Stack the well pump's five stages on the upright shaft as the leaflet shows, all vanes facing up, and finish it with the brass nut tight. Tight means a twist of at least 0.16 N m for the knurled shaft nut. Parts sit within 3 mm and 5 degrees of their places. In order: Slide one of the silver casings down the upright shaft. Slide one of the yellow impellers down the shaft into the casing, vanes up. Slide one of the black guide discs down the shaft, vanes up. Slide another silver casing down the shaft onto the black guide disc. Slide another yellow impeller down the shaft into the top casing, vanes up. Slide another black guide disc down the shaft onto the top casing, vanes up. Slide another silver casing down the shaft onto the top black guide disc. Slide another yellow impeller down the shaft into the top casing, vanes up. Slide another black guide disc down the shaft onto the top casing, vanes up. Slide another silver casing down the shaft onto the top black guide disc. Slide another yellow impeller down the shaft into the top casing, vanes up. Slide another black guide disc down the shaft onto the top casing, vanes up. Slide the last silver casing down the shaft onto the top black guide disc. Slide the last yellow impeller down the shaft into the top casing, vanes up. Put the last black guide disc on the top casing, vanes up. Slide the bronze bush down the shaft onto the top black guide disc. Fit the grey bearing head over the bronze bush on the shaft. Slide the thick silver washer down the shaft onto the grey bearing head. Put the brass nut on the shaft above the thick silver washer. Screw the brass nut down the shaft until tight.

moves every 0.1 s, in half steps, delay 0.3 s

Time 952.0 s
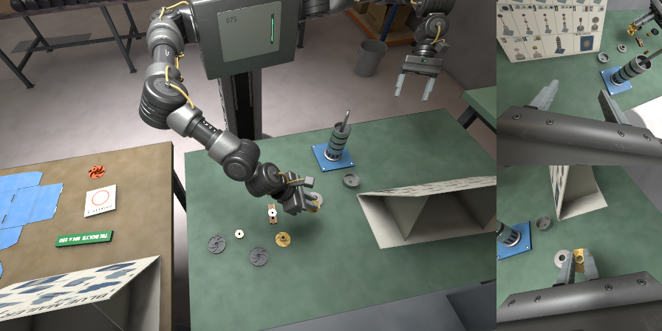C555 R541668343570571508511500401016e443592371 L629646422478571433405500531076e643602530

R541432581500474500500
R541432581500474500500
R541432581500476500500
R540430582502476501500
R540432582502476501500
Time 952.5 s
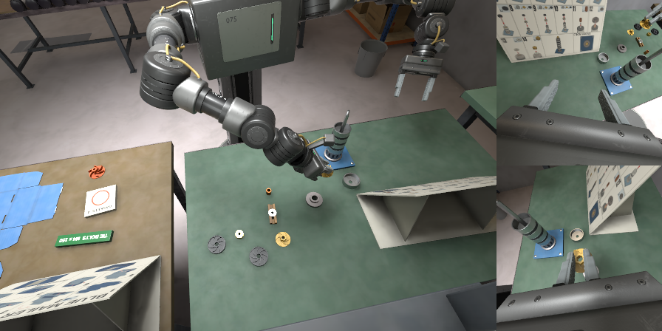C555 R552651363567571523533499405016e449580374 L629646422478571433405500531076e643602530

R541434581500478500500
R542436583501478498500
R543448589501478498500
R545466590500478500500
R540492580500480500500
